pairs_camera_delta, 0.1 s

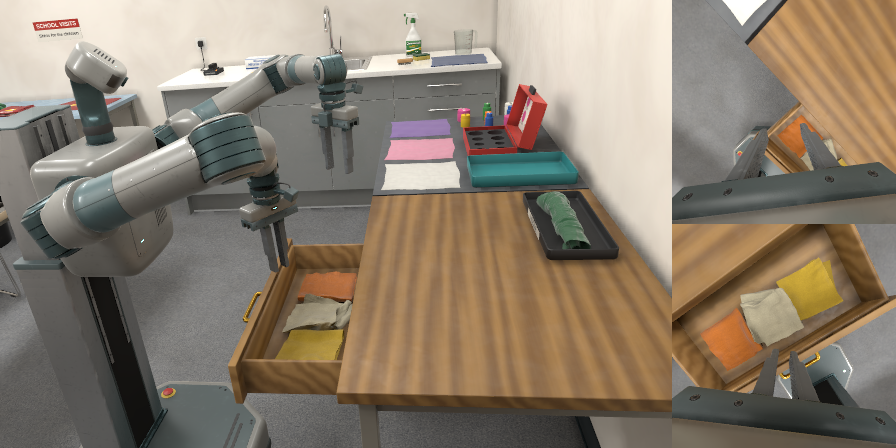R -137 95 1336, 12 90 41, -74 36 -57, 20. L 9 -157 1513, 9 90 42, 73 23 -64, 60. Base. Camera 1497, -9 -90 -42

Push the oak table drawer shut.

R: position x=-8 y=+3 z=+2 rotation rx=+0.9 ry=+7.0 rz=+2.8 grip=+2 | L: position x=+0 y=+0 z=+0 | base forward=+0 left=+0 turn_left=+0.0
